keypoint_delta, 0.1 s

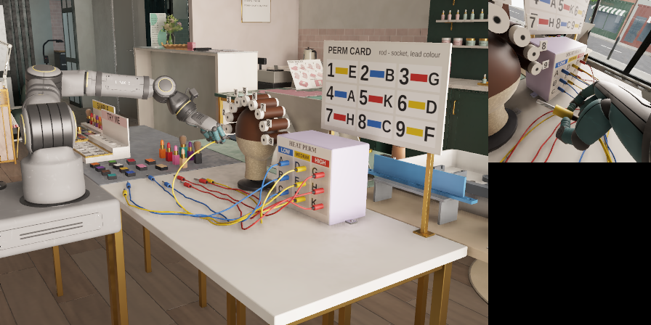R -74 318 1461, 36 87 35, 71 -1 -71, 4, tips 14 26 90, 16 48 91, 6 38 53. Base. Camera 486, 0 25 97, 100 0 0

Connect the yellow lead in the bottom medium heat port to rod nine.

R542502494519500483508500486t500508497i501493496m500500501 B500500500
